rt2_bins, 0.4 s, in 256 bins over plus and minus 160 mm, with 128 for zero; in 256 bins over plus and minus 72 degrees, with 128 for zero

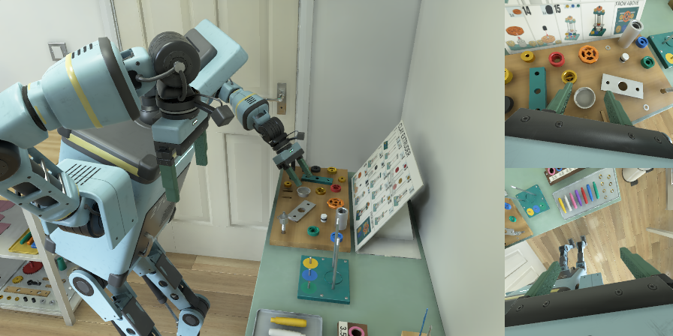R 328 -281 509, 0 0 -100, 0 -100 0, 110. L 410 409 90, 63 -23 -74, -35 -94 -1, 60. Base. Camera 633 -846 904, -27 81 -52, 95 30 -2

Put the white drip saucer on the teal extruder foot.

0 128 128 128 128 128 128 0 127 131 111 127 125 125 117 128 128 128
